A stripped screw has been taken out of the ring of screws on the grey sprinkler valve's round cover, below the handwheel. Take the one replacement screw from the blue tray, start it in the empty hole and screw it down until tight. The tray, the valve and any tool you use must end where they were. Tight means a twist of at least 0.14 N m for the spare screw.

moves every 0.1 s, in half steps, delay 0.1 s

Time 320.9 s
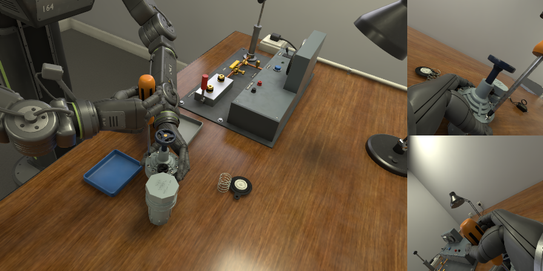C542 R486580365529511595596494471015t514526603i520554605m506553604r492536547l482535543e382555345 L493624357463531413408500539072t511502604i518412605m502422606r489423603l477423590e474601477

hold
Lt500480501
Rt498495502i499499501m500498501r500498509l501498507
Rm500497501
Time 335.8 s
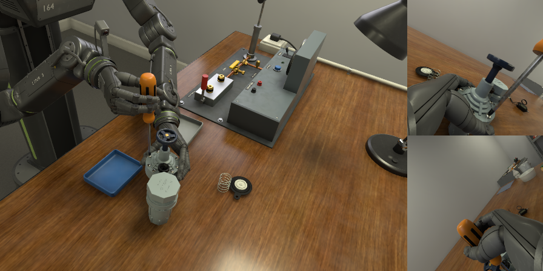C542 R488580362600509497497498400023t513522605i520557606m505557605r492534553l482533548e385623389 L493624357463531413408500539071t514501605i517413605m503422606r489423603l477423590e474601477

R498498504498416502500l500500501
R496496502498418500500l500500501e415342352
R496494500500434500500
R494496496500452500500
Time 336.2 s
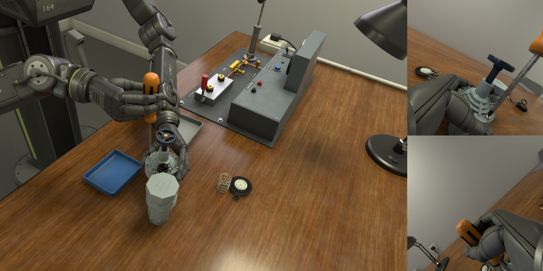C542 R488581365590510542543496410023t513522605i520557605m505557605r492534555l482533549e370606366 L493624357463531413408500539072t512502604i517413605m503422606r489423603l477423590e474601477

R494498496500466502500
R496498500498470502500
R498498502498474500500
R498498502498474500500
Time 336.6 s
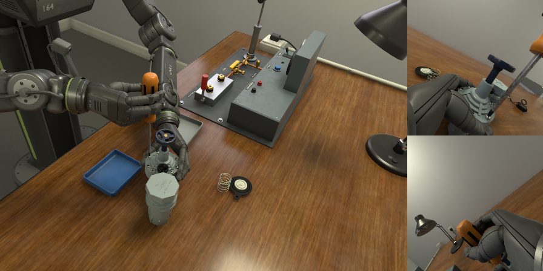C542 R488580365577510563563496423023t513522605i520557605m505557605r492534555l482533550e365587354 L493624357463531413408500540072t512502604i517413605m503422606r489423603l477423590e474601477

R498498498500476500500
R495498492500476500500
R493498492500474502500
R494500496498472502500
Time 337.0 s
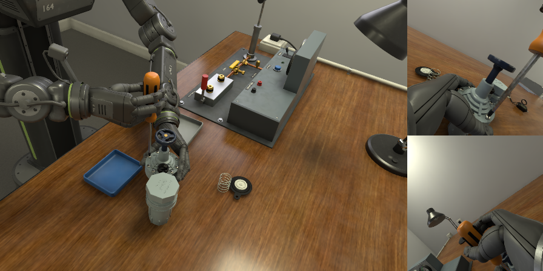C542 R488580365568510573574495433023t513522605i520557605m505557605r492534555l482533550e367568347 L493624357463531413408500539072t512502604i517413605m503422606r489423603l477423590e474601477

R496502502498470504500
R498502504498468502500
R500502504496454502500
R500502502496438502500
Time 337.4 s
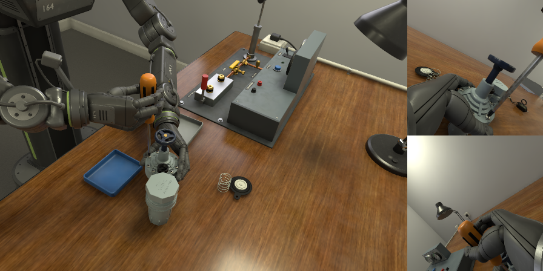C542 R486580365555510583583495445023t513522605i520557605m505557605r492534555l482533550e372558346 L493624357463531413408500540072t512502604i517413605m503422606r489423603l477423590e474601477

R500502502496424504500
R500500502496422504500
R498498504496442504500
hold
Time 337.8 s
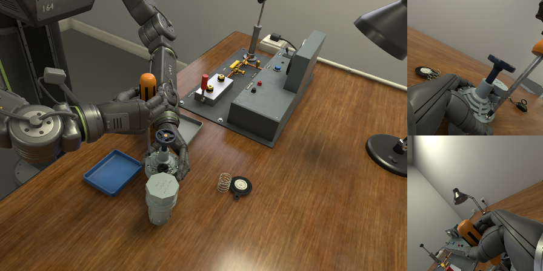C542 R485580365522512597598495479023t513522605i520557605m505557605r492534555l482533550e385555346 L493624357463531413408500539072t512502604i517413605m503422606r489423603l477423590e474601477

hold
Rt500504500i500498500m500497500
Rt500506500i500496500m500495500
hold
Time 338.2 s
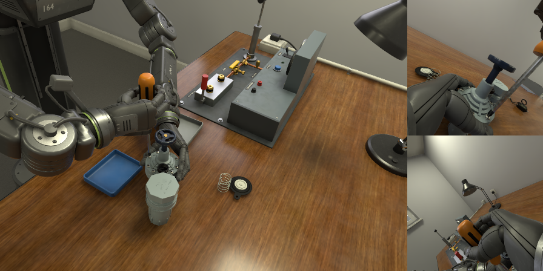C542 R485580365508513599600496493022t513522605i520557605m505557605r492534555l482533550e391554347 L493624357463531413408500540072t512502604i517413605m503422606r489423603l477423590e474601477

Rt500500499i500498500m500501499
Rt501509497i499497499m500496498r500500499
Rt502518494i498493498m500492496r500500498l500500498
R500500502t502524491i498490497m499488496
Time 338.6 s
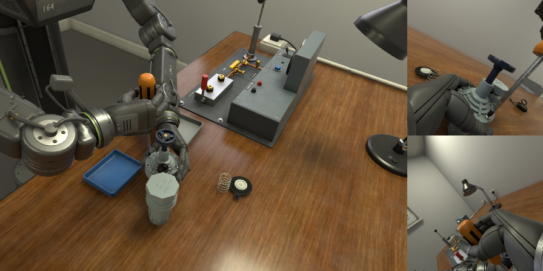C542 R485580365508513599600496493018t513525604i520554605m505555605r492534555l482533550e392554347 L493624357463531413408500540072t512502604i517413605m503422606r489423603l477423590e474601478

R500502502m499489495r500500498e508498501
R500504502500502500500t501519492i499490496r500500498l501500498e504498500
R500504504502518500500t501518493m500489495r500500498e474498496
R500504504502536500500r500500498l501501498
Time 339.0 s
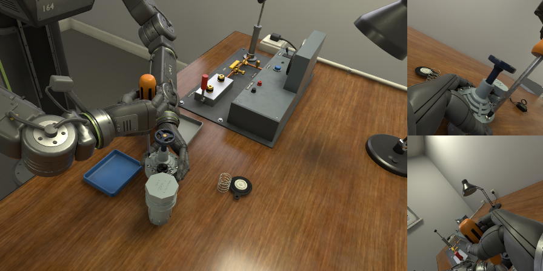C542 R485581365508514599600495493012t513530603i520553605m505553605r492534553l482533548e392554347 L493624357463531413408501540072t511502604i518413605m503422606r489423603l477423590e474601477

R498502504502552500500r500500498l500500498
R498502504502558498500
R498500502502560498500r500500498l500500498
R500500502504560498500
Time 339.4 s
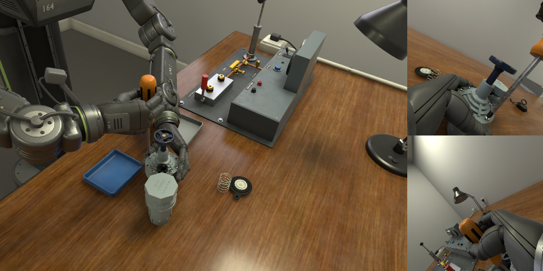C542 R486581365530512594595495470011t514529603i520553604m506553605r492534551l483533545e382555345 L493624357463531413408501540072t510502604i518413605m503422606r489423603l477423590e474601477

R500500502504560500500 Lt502480502
R500500504504558500500t500518493r500500498l500501499
R503500510502546502500
R501502510502532502500
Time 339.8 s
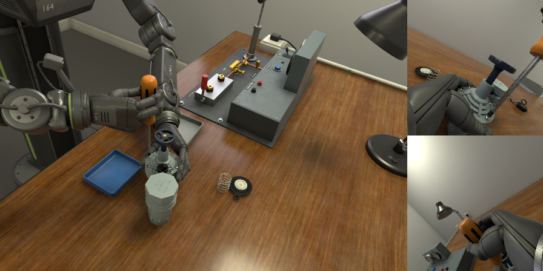C542 R487580364560510579580494440011t514529603i520553604m506553605r492535549l482534544e371560346 L493624357462531413408501540072t511502605i518413605m503422606r489423603l477423590e474601478

R497502512500520502500i499491497r499501498l500501499e476616531
R497500514502514500500e485630541
R492502499502516500500e489634551
R492502493504520498500e495620554
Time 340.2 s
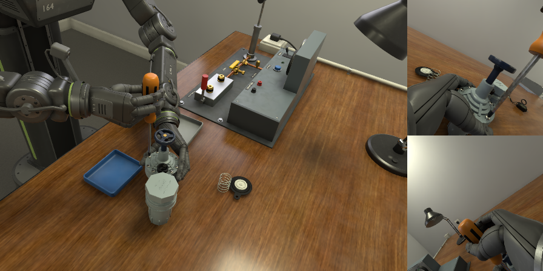C542 R488581366571512570571495429012t513529603i520552604m506553604r491536548l482535543e366577350 L493624357462531413408501540073t511503605i518413605m503422606r489423603l477423590e474601478

R493502490504522498500e501604554
R498502496504530498500e515618571 Lt502479501m500513499r500501500
R500502498504542498500
R500502498504554498500
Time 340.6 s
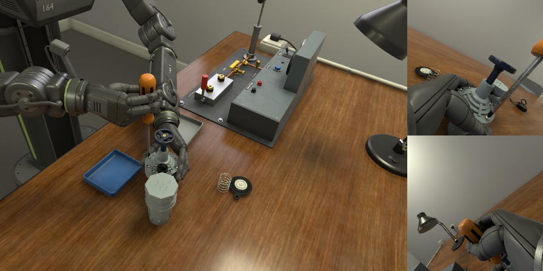C542 R487581365578511562563495422011t513529603i520552604m506553604r491536547l482535543e366595358 L493624357462531413408501540072t511503605i518413605m503422606r489423603l477423590e474601477

R500502496504562498500
R500502496504564498500
R500502498504564498500
R500502500504564498500e585570640
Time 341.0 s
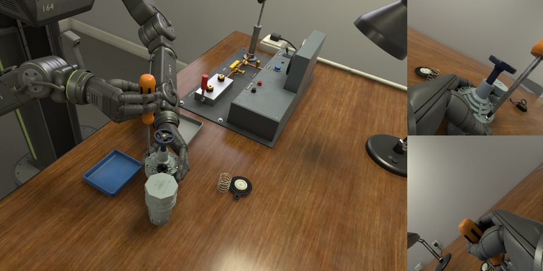C542 R487581364592511537537496407011t513529603i520552604m506553604r491536547l482535543e374617378 L493624357463531413408501540072t511501604i518413605m503421607r489423603l477423590e474601477

R500500500504564498500e578548619
R502500502504564498500e570528593 Lt504480501m500514498
R502500502504562498500t499518493e564514568
R504500504502562496500e561504546
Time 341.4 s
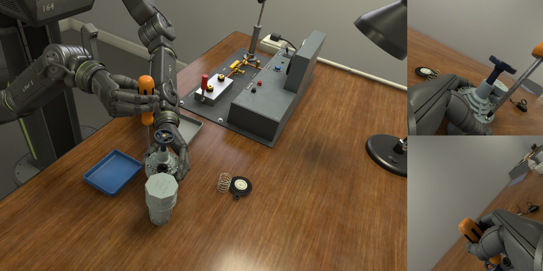C542 R487581362599510503504497400011t514529603i520553604m506553605r491536547l482535542e386626397 L493624357463531413408501540072t511501604i518413605m503421607r489423603l477423590e474601477

R504500504502562496500e558496528
R504500504500548496500
R502500504500530498500e530494506
R502500504
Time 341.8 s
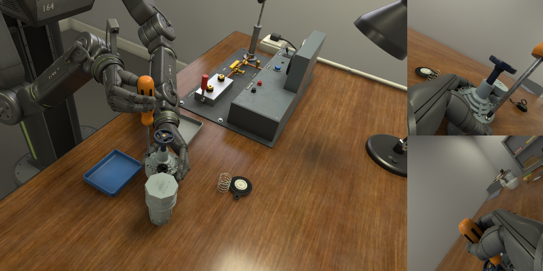C542 R488581361595509471471499404011t514529603i520553604m506553605r491536547l482535542e395626403 L493624357463531413408501540071t512501604i518413605m503421606r489423603l477423590e474601477

hold
hold
Rt498517494
hold
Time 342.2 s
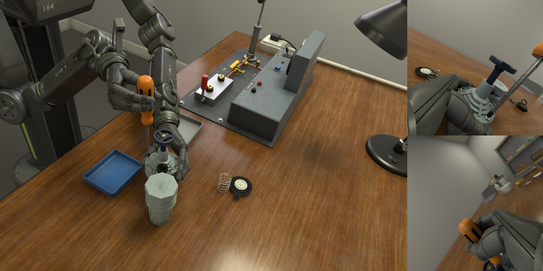C542 R487581361594509466466499406011t514529603i520553604m506553605r491536547l482535542e397626403 L493624357463531413408501540072t512501604i518413605m503421606r489423603l477423590e474601477

R502496502
R502494502t499511496i499494498m499493497
Rt500503499i500499499m500498499
R502494504t500499500i500501500m500501500
R502496504t500499500i500501500m500501500
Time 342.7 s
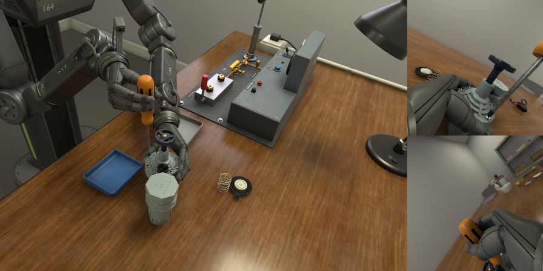C542 R487581361594510466466499406013t514528603i521553604m506554605r491536547l482535542e397626403 L493624357463531413408501540071t513501604i518413605m503422606r489423603l477423590e474601477

Rt500498500i500502500m500502500
hold
R500498502500492498500
R500498502498470500500i500499500 Lt499480501m500513499r501502500
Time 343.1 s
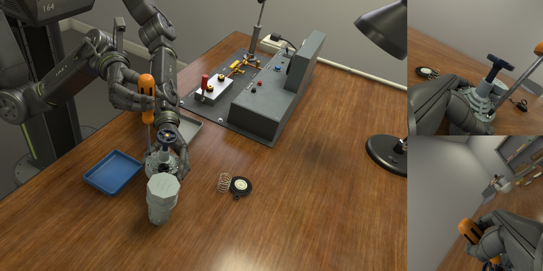C542 R488581361594509466466499406017t514526603i521555604m506556605r491536547l482535542e397626403 L493624357463531413408500539071t515501605i517413605m503422606r489423603l477423590e474601477

R498498500498446500500i500498500e427488423
R498498500496428500500
R496498502496418500500 Lt497480501
R496498504496416500500
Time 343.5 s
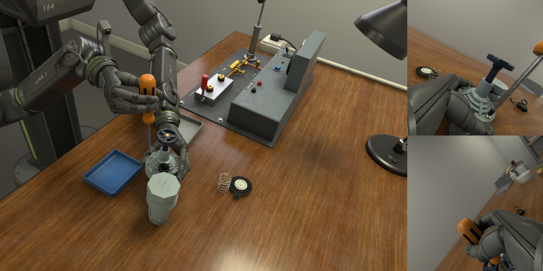C542 R488581362599509493493498400017t514526603i521554604m506556605r491536547l482535542e389624394 L493624357463531413408500539071t514501605i517413605m503422607r489423603l477423590e474601477

R496496506498414502500t500501500e392398349
R498496504498416502500
R496496502498420502500
R494496498500438500500
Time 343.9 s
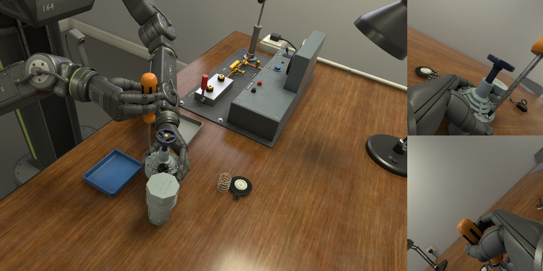C542 R488581364592510539540496408017t514526604i521554604m506556605r491536547l482535542e372611371 L493624357463531413408500539071t513501605i517413605m503422607r489423603l477423590e474601477

R494496496500456500500
R494496496500468500500 Lt497480501r502502500
R498496500498472502500
R500498502498474502500t500501499
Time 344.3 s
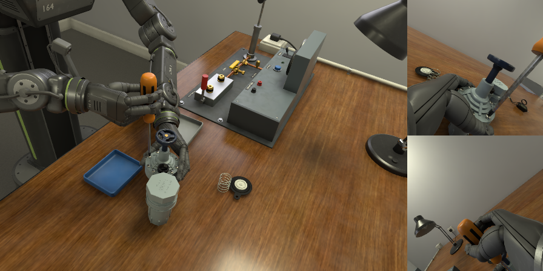C542 R487580365578510562562496422017t514526604i521554604m506556605r491536547l482535542e365591356 L493624357463531413408500539072t513502605i517413605m503422607r489423603l477423590e474601477

R498498500498476500500
R496498498500476500500
R495498492500476500500
R492498493498474502500t500502500
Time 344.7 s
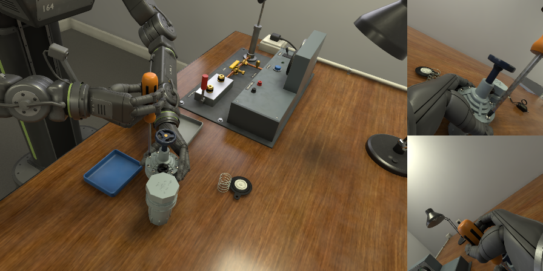C542 R488580365568510572573495432017t513526603i521554604m506556605r491536547l482535542e367572348 L493624357463531413408500539072t512502604i517413605m503422607r490423603l477423590e474601477

R494502498498472502500
R496502502498470502500
R498502504498466502500
R500500504496452502500
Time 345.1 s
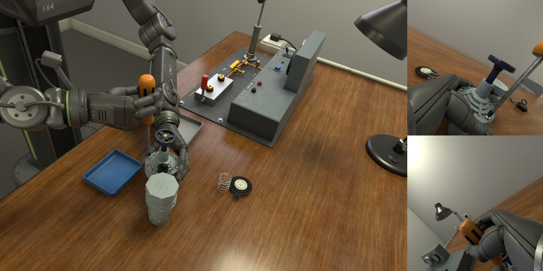C542 R486580364557510582582495443016t513527603i521554604m506556605r491536547l482535542e370559346 L493624357463531413408500539072t512502604i518413605m503422607r490423603l477423590e474601477

R500500502496436502500t501501500
R500502502496424504500
R498502502496424504500
R498500504498444504500
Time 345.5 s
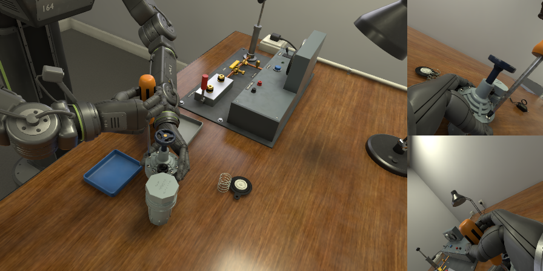C542 R485580365526512596597494475016t514527603i521554604m506556605r491536547l482535542e381555345 L493624357463531413408500539072t512502604i518413605m503422607r490423603l477423590e474601477

hold
hold
Rt498497501i499500501m499497500r501498508l500498508 Li499508502r500502500
Ri499498501m499496500
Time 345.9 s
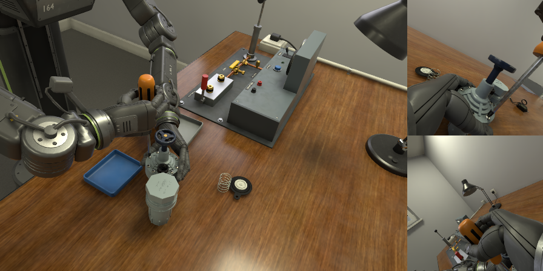C542 R484581365507513599600496493016t514527603i521554604m506556605r491536547l482535543e392555347 L493624357463531413408500539072t512502604i518413605m503422607r490423603l477423590e474601477

Rt498497501
Ri500496500m500496500
Ri500495500m500495500
Ri500495500m500501500
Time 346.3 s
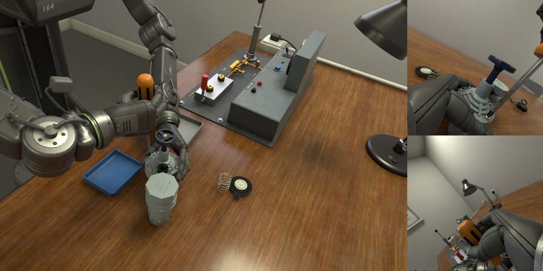C542 R485580365507513599600496493017t513523605i520552605m505552605r492534555l482533550e392555347 L493624357463531413408500539072t511502604i518414605m503422607r489423603l477423590e474601478

Rt501508498i499498499m500499499l501500499
Rt502518495i499496498m500495497r500500498l501500498 Lt500480501
Rt503526490i498492496m499490495
Rt502523492i498490496r500500498l500500498
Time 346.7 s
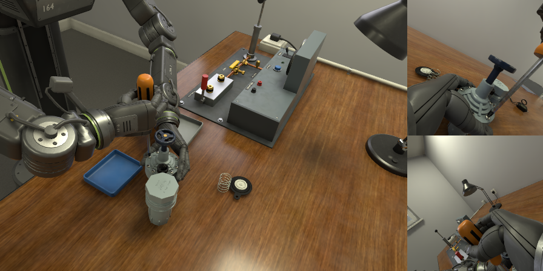C542 R485580365507513599600496493013t513526604i520551605m506552605r492534554l483533549e392555347 L493624357463531413408500540072t511502604i518414605m503422607r489423603l477423590e474601478

Rt502520492i498489496m499489495r499500498l500500498
R500502502r499500498
R500504502500504500500r500500498l501500498
R500504504500520500500r500500498
R500504504500538500500
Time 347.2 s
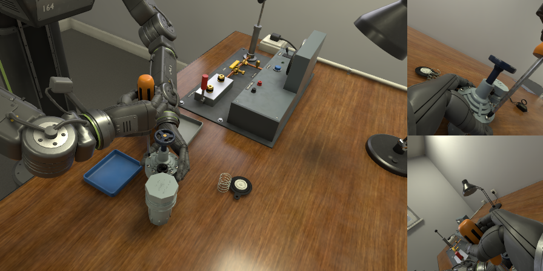C542 R485581365508513599600495493011t513528603i519551605m505551604r491534552l482533547e392555347 L493624357463531413408501540071t511502604i518414605m503422607r489423603l477423590e474601477

R498502502502552500500t501519493r500500498l500500498 Lt502480501i498508502
R498500502502560500500
R498500502502562500500
R498500504502562500500t500519493r500501498l500501499
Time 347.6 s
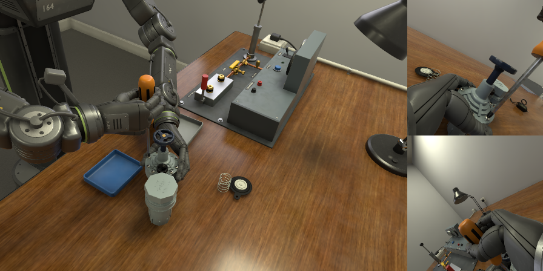C542 R485581365531512594595495470011t514528603i519551605m505551604r492534550l482533545e381555345 L493624357463531413408501540072t511501604i518413605m503421607r489423603l477423590e474601477

R498500502502558500500 Lt503480501m500514498
R500500504502556500500e447554509
R505502508502544500500
R501504510500532502500r499501499l500501499e469602522
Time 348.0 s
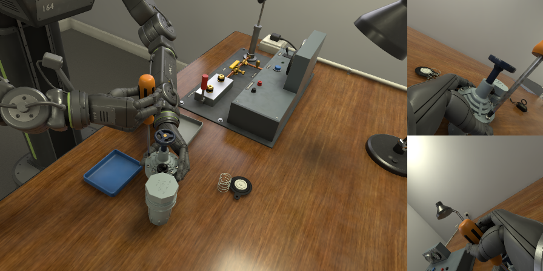C542 R487580364560510579580494440011t513528603i519551605m505551604r492535548l482534544e370561346 L493624357463531413408501540071t513501604i518413605m503422607r489423603l477423590e474601477

R499504514500518502500e478624533
R497502512500514502500e483640545
R492504499502518500500e489636553
R490504493502522500500e494622556
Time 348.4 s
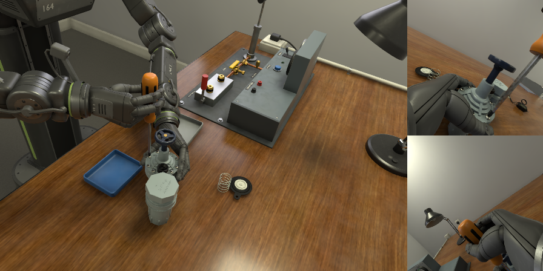C542 R488581366570511570571495430011t513527603i519550605m505551604r491536547l482535543e366578350 L493624357463531413408501540071t513501604i518413605m503422607r489423603l477423590e474601477

R493504490504524498500e500608558
R496504494504534498500e517624579
R500502498504544498500
R500502498504556498500
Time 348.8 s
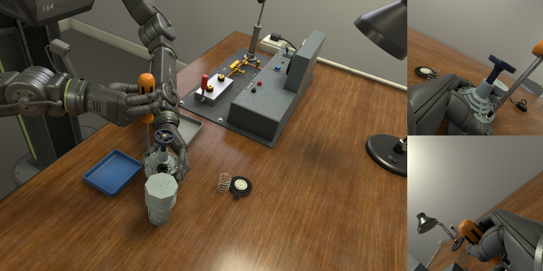C542 R487581365578511561562495422011t513527603i519550605m505551604r491536547l482535543e366596359 L493624357463531413408501540072t512501604i518413605m503422607r489423603l477423590e474601477

R498502496504562498500
R498502496504564498500
R498502498504564498500
R500502498504564498500e585568638
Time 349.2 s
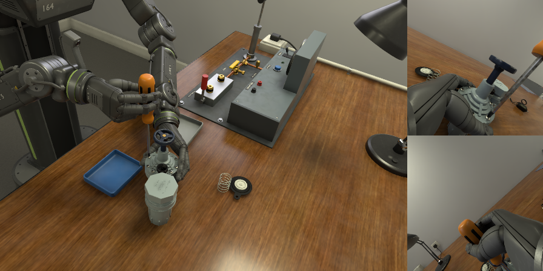C542 R487581364593510535536496407011t513527603i519550605m505551604r491536547l482535543e375617379 L493624357463531413408501540072t512502604i518413605m503422607r489423603l477423590e474601477

R500502500504564498500e579544615
R502502502504564500500e568526589
R502502502504564500500e562510562
R502502502502562498500t499519493e559502542
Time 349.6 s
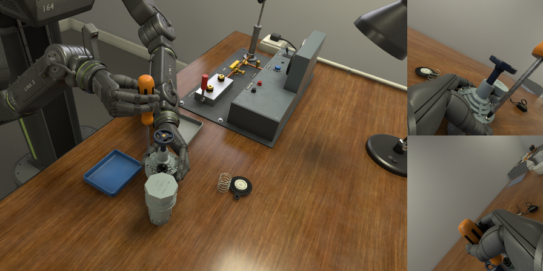C542 R488581362600509502502497400011t513528603i519550605m505551604r491536547l482535543e387626398 L493624357463531413408501540072t512502604i518413605m503422607r489423603l477423590e474601477

R500500502502560498500e556496526
R500500502500546498500
Re526494506
hold
